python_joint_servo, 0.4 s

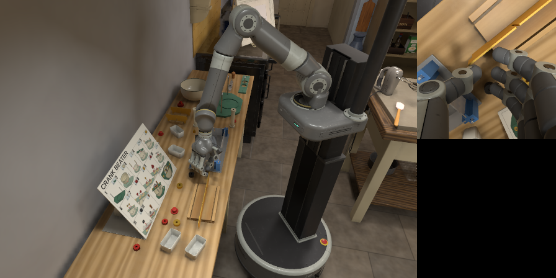R joints 17 47 8 118 5 17 -46, 524 -39 94, 6 13 -99, 93 36 10, 12, tips 0 -19 176, 30 17 178, 0 17 178, -30 17 178. Torso joints 930. Base. Camera 847 910 1036, -27 -75 -61, -94 33 1
arm.servo_j([0.292, 0.815, 0.139, 2.053, 0.092, 0.289, -0.809])
arm.gripper.move(0.012)
arm.move_thumb(0.000, -0.019, 0.176)
arm.move_index(0.030, 0.017, 0.178)
arm.move_middle(0.000, 0.017, 0.178)
arm.move_ring(-0.030, 0.017, 0.178)
torso.move(0.930)
base.move(0.000, 0.000, 0.000)

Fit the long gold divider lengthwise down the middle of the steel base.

arm.servo_j([-0.083, 0.814, -0.041, 2.036, 0.244, 0.223, -0.187])
arm.gripper.move(0.013)
